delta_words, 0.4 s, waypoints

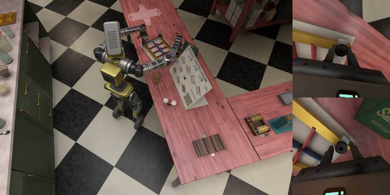R 279 1548 1420, 0 100 -1, 100 0 -7, 50. L -78 1550 1593, 0 100 0, -54 0 84, 35. Base. Camera 2547, -3 87 49, 100 3 0

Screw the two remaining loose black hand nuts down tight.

R right 1 away 1 ccw 34 L down 1 away 1 tipaway 0 close 35
